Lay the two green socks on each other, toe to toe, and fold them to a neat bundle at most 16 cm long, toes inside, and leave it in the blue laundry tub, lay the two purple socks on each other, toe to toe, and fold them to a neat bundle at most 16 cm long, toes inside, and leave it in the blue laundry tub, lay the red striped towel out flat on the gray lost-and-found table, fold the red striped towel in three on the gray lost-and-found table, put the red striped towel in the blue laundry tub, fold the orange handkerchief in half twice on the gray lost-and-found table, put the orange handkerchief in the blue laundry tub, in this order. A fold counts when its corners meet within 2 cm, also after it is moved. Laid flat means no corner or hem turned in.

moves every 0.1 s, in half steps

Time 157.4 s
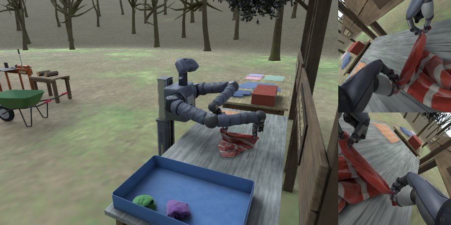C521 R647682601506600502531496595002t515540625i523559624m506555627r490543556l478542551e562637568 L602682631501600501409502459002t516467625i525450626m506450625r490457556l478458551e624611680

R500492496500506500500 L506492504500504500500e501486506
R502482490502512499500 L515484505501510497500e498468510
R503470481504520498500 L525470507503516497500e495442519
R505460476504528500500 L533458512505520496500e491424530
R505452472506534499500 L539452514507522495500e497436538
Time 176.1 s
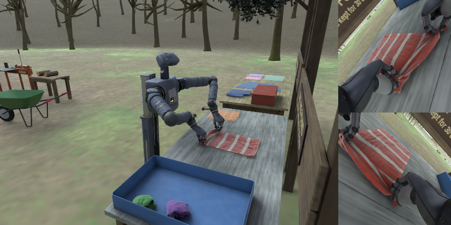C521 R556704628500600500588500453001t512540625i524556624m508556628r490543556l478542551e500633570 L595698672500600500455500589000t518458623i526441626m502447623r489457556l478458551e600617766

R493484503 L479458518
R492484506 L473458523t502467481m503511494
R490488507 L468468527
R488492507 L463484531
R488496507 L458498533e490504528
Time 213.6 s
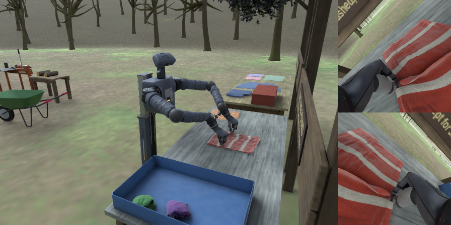C521 R594702614502600499584498446000t515536625i517551625m506545563r490543556l478542551e509633582 L626702666502600499416502554000t515462625i517448626m506455563r490457556l478458551e595628756

R502500499 L502500499
R504500498 L506500498
R504500498 L507500495
R504500498t505541478i508462476r499500500 L507500495t505459477i508539476
R504500498t503530486i505474485m500500503r499499502l501499501 L506500498t504470485i506527485m500500502r500501502l500501501
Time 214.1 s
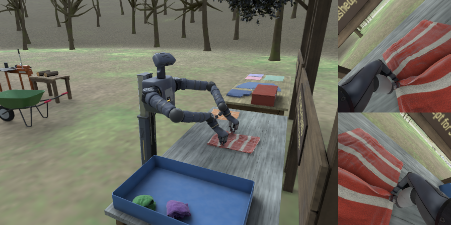C521 R595702614502600499584498446000t515536625i517551625m506545563r490543556l478542551e509633583 L628702665502600499416502554000t515462625i517448626m506455563r490457556l478458551e595628755

R504500498t501508496i501498497m500499506r500498506l501499503 L504500498t501494496i501503497m500501507r500501504l501501503
R503500497t500491499i498519501m500497509l501498507 L504500498t500511499i498483500m500500508r500502508l501503506
R503500497t500487500i498518500m500499508 L503500497t500514500i498482500m500501505r500501505l501502507
R503500497t500485500i498518499m500499504r500500502 L503500497t500515500i498482499m500500502
R504500498t499493500i499506499m500501502r500500502l500499502 L504498498t500507500i500494500m500500502r500500502
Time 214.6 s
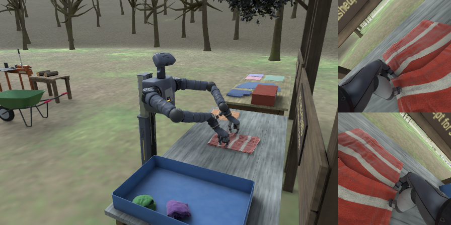C521 R596702613502600499584498446018t515524624i515571625m507543573r490541562l479540558e509633583 L629702664502600499416502554019t515476624i515429625m507456571r490459563l479461559e595628754

R504498498t500499500i500501500m500501502r500500502 L504498498t500501500l500500501
R506498498i500498501r500500502 L504500498i500502500m500500502r500500502l500500501
R506500498r500500502l500500501 L504500498i500502500m500500502r500500502
R504500498e505492502 L505500496
R504500498 Lr500501501
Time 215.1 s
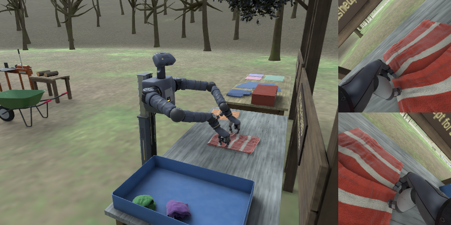C521 R597702613502600499584498446017t515524624i515570626m507544575r490541565l479539560e510632583 L630702664502600499416502554018t515476624i515430625m507456574r490459566l478461560e595628753

R504498498t500497500i500502499r500500501 L504500498t500502500i500498500
R507500497 L507498497
R512498493t500498500i500502500 L512498493e502494488
R521498487 L521498489e503492477
R530498483 L530498483
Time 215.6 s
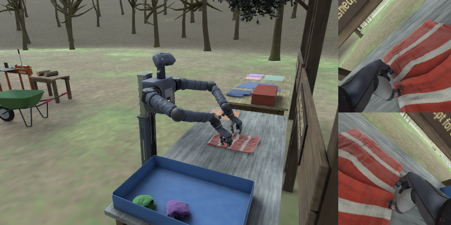C521 R601702610502600499584498446021t515522624i515572625m507544575r490541566l479539560e511632584 L634702662502600499416502554021t515478625i515428625m507456574r490460566l479461560e595627751

R537494480 L537494480
R542488476 L543490479
R547482473 L547484478
R550478470 L551478476
R550478470500500500500 L552476478
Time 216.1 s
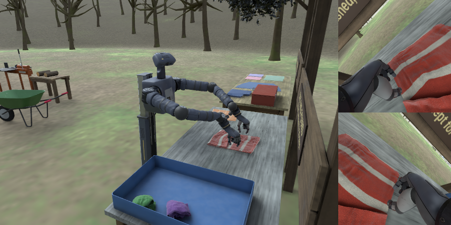C521 R612699604502600499584498446021t515522624i515572625m507544575r490541566l479539560e517631589 L645699656501600499416502554021t515478625i515428625m507456574r490460566l479461560e595627742

R545480474e525486524 L548478480
R533484481 L537484484
R522488486 L524488490
R510492493
L502498499
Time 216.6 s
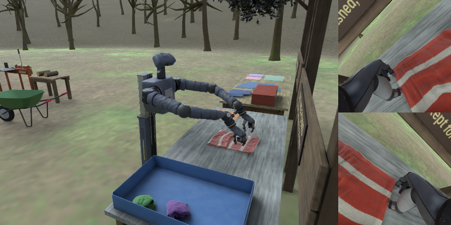C521 R620695599501600499584498446021t515522624i515572625m507544575r490541566l479539560e522629594 L654695652502600499416502554021t515478625i515428625m507456574r490460566l479461560e594627735

hold
hold
hold
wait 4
B504500500
B516500500
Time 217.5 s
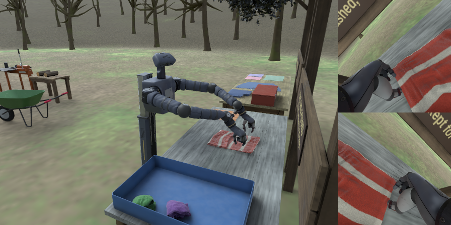C521 R620695599502600499584498446021t515522624i515572625m507544575r490541566l479539560e522629594 L654695652502600499416502554021t515478625i515428625m507456574r490460566l479461560e595627735

B530500500
B539500500
L507508497 B538500500
B528500500
B512500500
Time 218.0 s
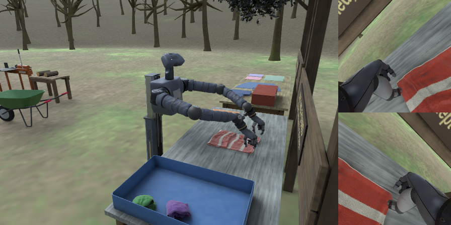C521 R638696590501600499584499446021t515522624i515572625m507544575r490541566l479539560e538629585 L671696643501600499416501554021t515478625i515428625m507456574r490460566l479461560e610627726

hold
hold
R482488508 L481486510499500498500
hold
hold
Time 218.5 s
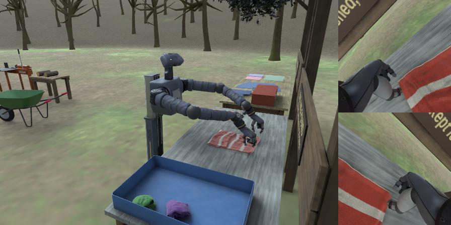C521 R635693592503600498584497446021t515522624i515572625m507544575r490541566l479539560e537629584 L668692645503600498416503554021t515478625i515428625m507456574r490460566l479461560e611626728

hold
hold
hold
hold
R498506501500498500500 L496506500500498500500
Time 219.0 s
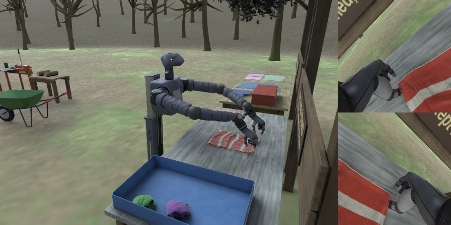C521 R636695591502600499584498446021t515522624i515572625m507544575r490541566l479539560e538629585 L670694644502600499416502554021t515478625i515428625m507456574r490460566l479461560e611627726

R506526498501498502500 L499526494
R507538497502498504500 L499538492501498502500
R504536500501496502500 L495538493503496501500
R501528502 L494528496
R498520501 L497522499
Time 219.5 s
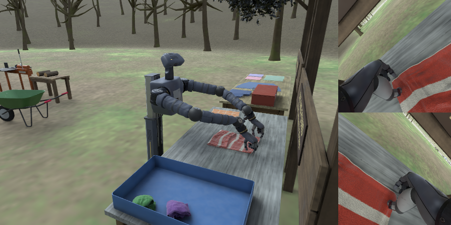C521 R638702590500600500586500448021t515522624i515572625m507544575r490541566l479539560e540634588 L669702643500600500414500552021t515478625i515428625m507456574r490460566l479461560e609632722

R500516500 L500516500
R500512500t500504500i500496500 L500512500t500495500i500504500
Rt500505500i500495500 L498506501t500494500
R496502502i500495500 L496502502i500505500
R494502502t500504500i500495500 L497502503501500502500t501494500i500505500
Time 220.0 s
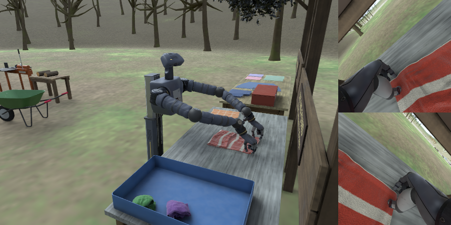C521 R637705591500600500586500448015t515525624i515568626m507544575r490541566l479539560e540635589 L669705643501600500414501552014t515474625i515432625m507456574r490460566l479461560e609633722

R494502502t500504500i500495500 L495502504t501495500i500505500
R496502502t500503500i500495500 L494502502t500495500i500505500
R494502502t500503500i500494500 L494502502t500495500i500505500
R494502502t500504500i500494500 L494502502t500495500i500505500
R494502502i501494500 L494502502t500495500i500505500
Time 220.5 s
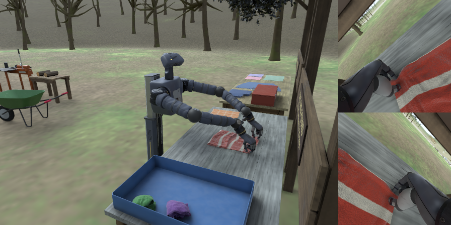C521 R636705591500600500586500448005t515531624i515560626m507544575r490541566l479539560e538635587 L667705644500600500414500552004t515467625i515439626m507456574r490460566l479461560e609633724

R494502502t500503501i501494500 L495502504t501495500i501506500
R494502502t500503501i501494500 L495502504t501495500i501506500
R494502502t500503500i501494499 L494502502t500494500i501506500
R494502502t500504500i501493499 L494502502t500494499i501507499
Rt499505500i501493498 L496504502500500500500t500492499i501506499
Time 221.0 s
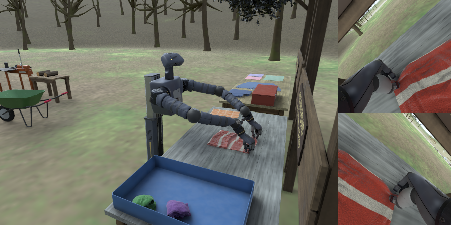C521 R634705592500600500585500448000t516536625i516555626m507544575r490541566l479539560e537635586 L666705644500600500414500552000t515462625i516443627m507456574r490460566l479461560e610632726

R497502503i500497499 L496504502i500503499
Lt502482493i503519493m500500499r500500499l500500499
R498502501t501516494i503482493m500500498r500500499l500500499 L497504503t504468485i507534484m500500497r500500497l501500497
R496496502t503529486i506467484m500500497r500500497l501500497 L495498504500500500500t506457476i509542475
R493488503t505538478i509458475m500500497 L493490505m500500497r500500497l501499497
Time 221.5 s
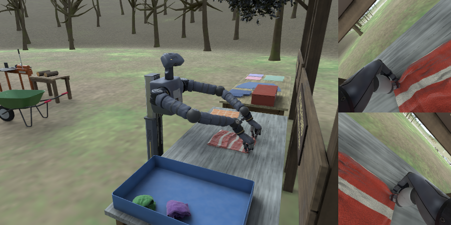C521 R633705593500600500586500448000t515539625i516554626m507544573r490541565l479539559e537635585 L665705645500600500414500552000t515462626i516446626m507456572r490460564l479461557e610632727

R487476505499500498500m500500497r500500497e491480484 L490480507499500498500m500500497r500500497l501499497e505480517
R486470508498500496500m500500497r500500497l501500497 L486470508m500500497r500500497
R486474508m500500497 L486472508499500498500m500500497r500500497l500500498
R489482505m500500497r500500497 L491480504499500498500m500500497r500500497l500500498
R497490503m500500497r500500497l500500498 L494492502m500500497l500500498
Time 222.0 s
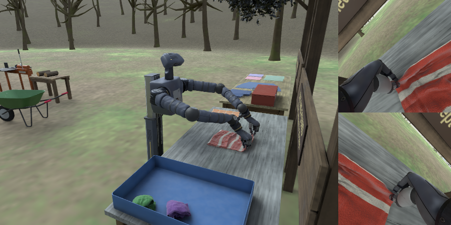C521 R630699594502600499585498448000t516539625i516554626m507544568r491540561l480539555e534631581 L662699647502600499415502552000t515461625i516446626m507456567r490460559l479460554e611628732

R500498500500500500500m500500497l500500498 Lm500500497r500499498l500499498
Rm500500497r499501497l500501498 Lm500500497
Rm500500497 Lm500499498l500499499
Rl500501499 Lr499499499l500499499
Rm500501498r500501499l500501499
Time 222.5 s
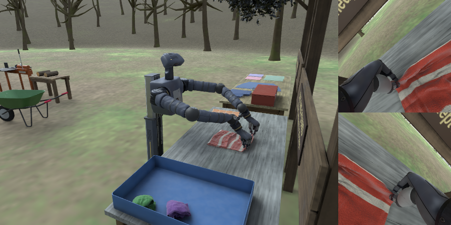C521 R630699594502600499585498448000t516539625i516554626m507544563r490541557l479541552e534630581 L662699647502600499414502552000t515461625i516446626m507455563r490459557l478459551e611627732

Lr499499499
Rr500502499l500501499 L499500498r500498499
hold
hold
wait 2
R492492506 L493492505
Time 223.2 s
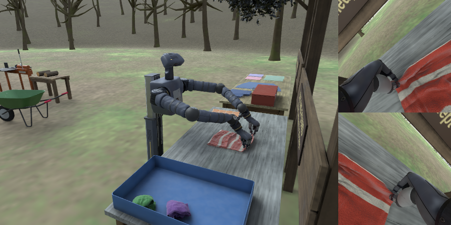C521 R630699595502600499585498448000t516539625i516554626m507545563r490543556l478542551e534630581 L661699647502600499415502552000t515461625i516446626m507455563r490457556l478458551e611627732

R481482510 L482482510
R468468516 L470468517
R457458522 L458460524
R449456528e474474474 L449458528
R444460532e475472476 L445462530
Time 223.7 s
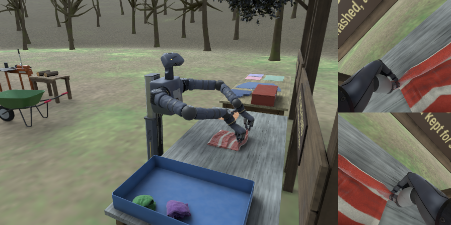C521 R619689601502600499585497448000t516539624i516554626m507545563r490543556l478542551e528626575 L651689652502600499414503552000t515461625i516446626m507455563r490457556l478458551e612623741

R441470534e473478477 L442472533e498478542
R436484534e472488479 L439482535e499484544
R434494535 L436494534e495494544
R433502537 L436502534e494502537
R435512536 L437512536e493506535
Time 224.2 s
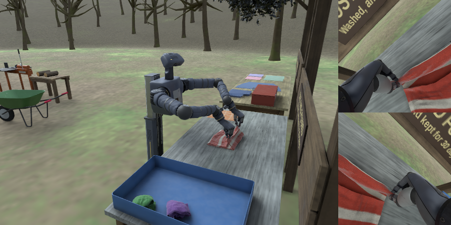C521 R601686610502600499585497448000t516539624i516554626m507545563r490543556l478542551e521623570 L634687662502600499414503552000t515461625i516445626m507455563r490457556l478458551e611620753

R437522536 L439522535e494508531
R438532533 L441530534e493516525
R442538533 L443536531e494516522
R450542530 L451542527
R456544523 L458542524
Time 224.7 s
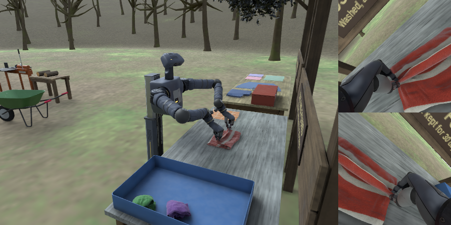C521 R585696619502600499585498448000t516539624i516554626m507545563r490543556l478542551e518628568 L618696670502600499414502552000t515461625i516445626m507455563r490457556l478458551e609624760

R469538515 L470536517
R482526510 L482524508
R492512506 L491512504
L496504502
hold
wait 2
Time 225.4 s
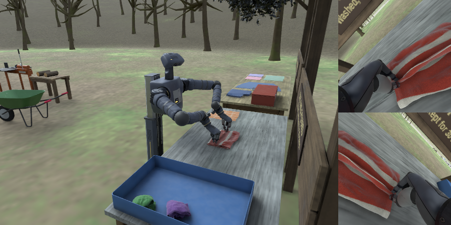C521 R582701621502600499585498448000t516539624i516554626m507545563r490543556l478542551e517632568 L615700672502600499414502552000t515461625i516445626m507455563r490457556l478458551e608628762

R493500503 L493500503
R484502509 L486502508
R475502513 L478502514
R472502516 L472502516
R476502515 L474502515
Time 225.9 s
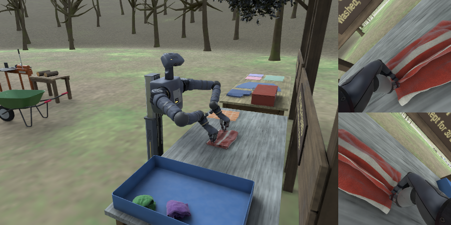C521 R577701624502600499585498448000t516539624i516554626m507545563r490543556l478542551e516634568 L610701675502600499415502552000t515461625i516445626m507455563r490457556l478458551e607629763

R481502510t505537479i509460476e503498501 L482502510
R489502505t503527487i506471485m500499503r500499502l500499501 L490500507t504470486i506530485m500501502r500501502l500501501
R495500504t500504496i501495496m500499506r500499504l501498505 L494500502t501494496i501505496m500500506r500501504l500501503
R497500503t500488500i499513499m500497509r500497507 L496500502t500512499i498485500m500503509r500503507l501502507
R494500502t500485500i499517499m500499508r500498507l501499507 L496500502t500515499i499485498m500501508r500502507
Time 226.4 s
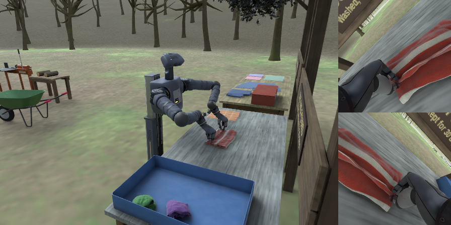C521 R574701625502600499585498448000t515537623i516556625m507543569r490541560l479540555e517634569 L608701676502600499415502552000t515462624i516443625m507456569r490459560l478460554e607629765

R494500502t500484501i499517500r500499505 L494500502t500517500i499484499m500501504r500501505
R496500502t499493500i499508500r500500502 L494500502t500508500i500494499m500500502r500500502l500500502e502494499
R496500502t500499500i500501500m500501501r500500502l500500501 L497500503t500502500i500499500m499499501r500500502l500500502
R494498502 L496498502i500502501
R494498502 L494500502
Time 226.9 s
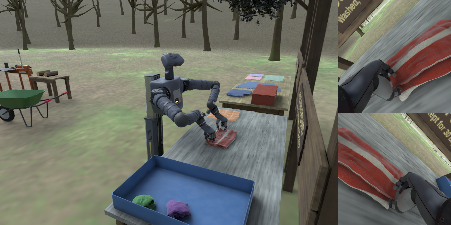C521 R573701626502600499585498448018t515524624i515570625m507543574r490540566l479539559e516634569 L606701677502600499414502552019t515477624i515429625m506457574r490460566l479461560e607629765

R497500503 L494500502t500499500m500500501
R497500503 L497500503
R494500502t500494500i500505500 L497500503t500504501i500496500
R493500503t500490500i500509500 L493500503t500510501i500491500
R487500505 L488500507t500509500i500491500
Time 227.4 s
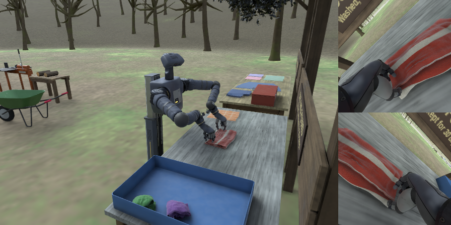C521 R572701627502600499586498448024t515519624i515574625m507544574r490540566l479539559e516635569 L605701678502600499415502552023t515480625i515426626m506457574r490460566l479461560e607629765

R481500510 L481498510
R474498515 L474498515
R474490515499500498500 L474490515
R479480511 L477482512499500498500
R493472503498500496500e504484500 L493472503497500497500
